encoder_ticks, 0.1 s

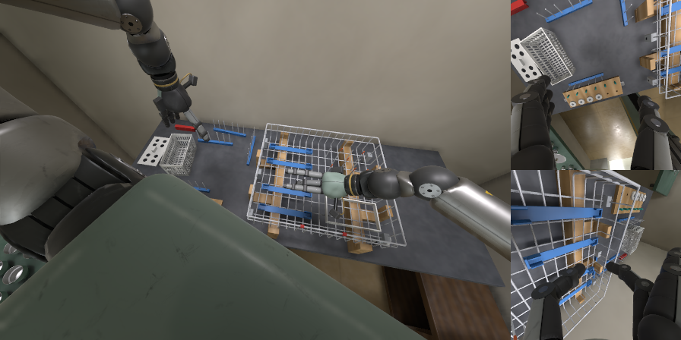R joints 69 42 -86 115 -46 6 38, 421 39 204, -11 73 -67, -44 57 69, 31, tips 0 -25 145, 23 101 130, 0 23 146, -23 103 129. L joints 7 130 -13 131 -59 26 -139, 342 442 337, 0 0 -100, 0 -100 0, 126, tips 0 76 145, 23 -74 147, 0 -74 147, -23 -74 147. Torso joints 852. Base. Camera 114 35 734, 45 29 -85, 54 -84 0
2835,2523,1073,3354,1526,2117,2482,31,0,-25,145,23,101,130,0,23,146,-23,103,129,2131,3523,1897,3542,1373,2346,469,126,0,76,145,23,-74,147,0,-74,147,-23,-74,147,852,0,0,2048

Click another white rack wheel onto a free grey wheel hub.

2834,2526,1072,3348,1526,2123,2477,30,0,-25,145,23,103,130,0,23,146,-23,103,129,2120,3524,1910,3540,1374,2347,476,126,0,76,145,23,-74,147,0,-74,147,-23,-74,147,852,-27,47,2048
